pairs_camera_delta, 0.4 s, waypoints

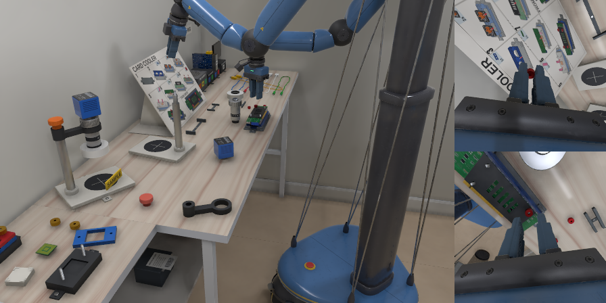R 119 -233 1658, 2 89 45, -71 -30 64, 24. L -217 -380 1552, -27 77 58, 39 64 -66, 13. Base. Camera 646, -2 -89 -45

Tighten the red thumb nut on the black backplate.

R: position x=+5 y=-1 z=+15 rotation rx=-0.3 ry=-12.4 rz=-6.3 | L: position x=+1 y=+0 z=+0 grip=-13 | base forward=+0 left=+0 turn_left=+0.0
